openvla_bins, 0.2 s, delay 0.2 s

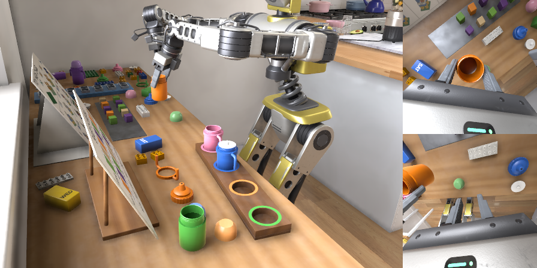R -158 -267 1427, 15 96 25, -42 -16 89, 34. L -153 -189 1288, -37 75 55, 45 -37 81, 56. Base. Camera 543, 1 -91 -42

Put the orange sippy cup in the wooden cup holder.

128 128 128 128 128 128 80 147 137 97 128 107 118 108 128 128 128
